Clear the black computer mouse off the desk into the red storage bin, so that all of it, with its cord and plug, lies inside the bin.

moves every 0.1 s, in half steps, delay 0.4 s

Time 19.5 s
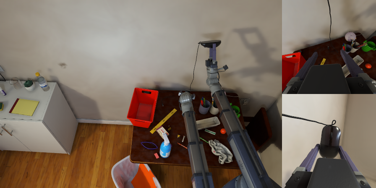C555 R606731511492415552496448415065e615783453 L578827486522570568595499469080e565783418

R500440496e500454502 L500442498e498454498
R500442496e500454502 L498444498e498454498
R498442496e500454502 L498446498e498454500
R498442496e500454502 L498444496e498454498
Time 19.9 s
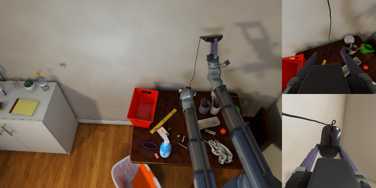C555 R606719511492414550496450414065e614773454 L578815486523569569595499469080e565773417

R498444496e500454500 L500444496e500454498
R498442496e500454502 L500444496e500454498
R498440496e500454502 L500444498e500454498
R500442496e500454502 L500444498e498454498
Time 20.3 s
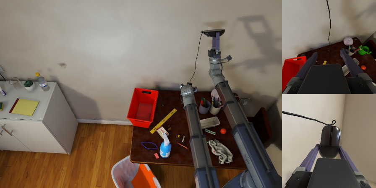C555 R606709511492414550496450414065e614763454 L578805486523568569595499469080e565763417

R500442496e500456502 L498444498e498456498
R500444496e500454500 L498446496e498454500
R498450496e502454496 L498452496e500454502
R498462496e501460494 L500464496e501460506
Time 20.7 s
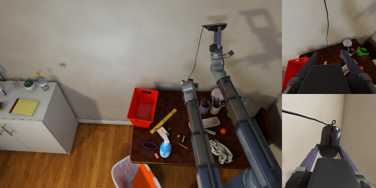C555 R606700511492414550496450414065e614753454 L578796486523568569595499469080e565753417

R498476496e502478496 L500478498e500478504
hold
hold
hold
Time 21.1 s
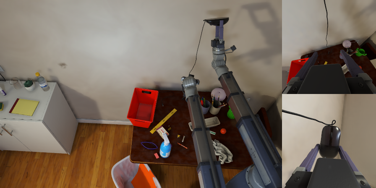C555 R606691511492415552496448414065e614744453 L578788486522570568595500469080e565744418

L500496496
hold
hold
hold
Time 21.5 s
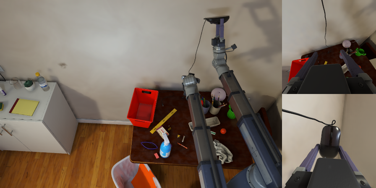C555 R606690511492415552496448415065e614743453 L578787486522570568595499469080e565743418

hold
hold
hold
hold
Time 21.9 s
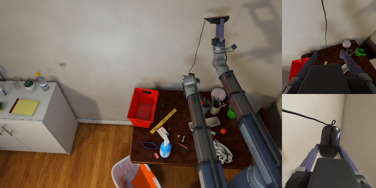C555 R606690511492415552496448415065e614743453 L578787486522570568595500469080e565743418

hold
hold
L504496520500502500500
L513496543
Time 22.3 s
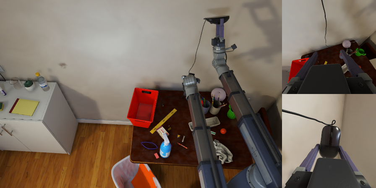C555 R606690511492415552496448415065e614743453 L578787486522570568595499469080e565743418

L522498566500502500500
L525498578500504500500
L526496586
L528496585500504498500
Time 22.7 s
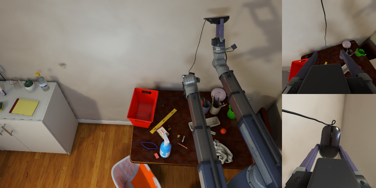C555 R606690511492415552496448415065e614743453 L580787492523570568595499468080e566743422

L528496585500504500500
L526496582500504500460
L522496570502502500460
L518494552502502500460
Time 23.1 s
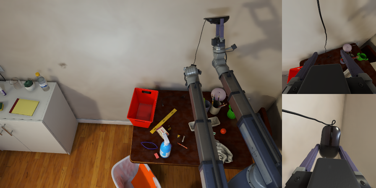C555 R606690511492415552496448415065e614743453 L586787510525570567594499466080e570743440

L511494527
L503496506500500500460
L498496496500500500460
L498496496500500500460
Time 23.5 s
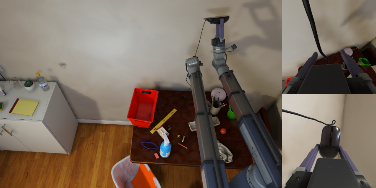C555 R606690511492415552496448415065e614743453 L590787523526570567593499464079e574743456

L500496498500500500460
L500496498500500500460
L500496496500500500466
hold
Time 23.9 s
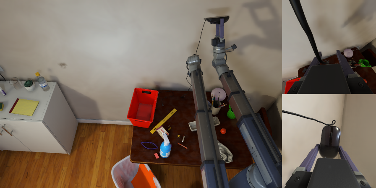C555 R606690511492415552496448415065e614743453 L591787524526570567593499464042e574743457

hold
hold
hold
hold
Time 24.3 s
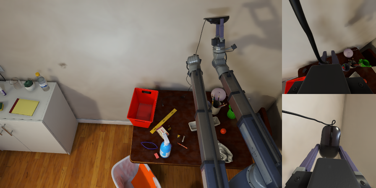C555 R606690511492415552496448415065e614743453 L591787524526570566593499464003e574743457

hold
hold
hold
hold
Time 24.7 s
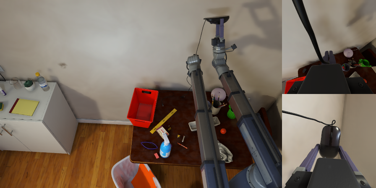C555 R606690511492415552496448415065e614743453 L591787524526570566593499464002e574743457

hold
R508496497 L496470498518494502500
R518496500500502500500 L492440501537488504500
R530496501500504500500 L490404499555484506500
R534496502500506500500 L488376497565482507500
R536496502500506500500 L485356496571482508500
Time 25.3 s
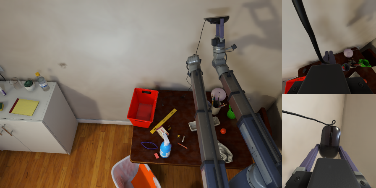C555 R606690511492415552496448415065e615743453 L591787525526569567593500464002e574743456

R537496504500506500500 L485344496575482507500
R535496504500506500500 L487340493573484508500
R532496502 L489342491571486508500
R530496503500504500500 L486344487571488506500
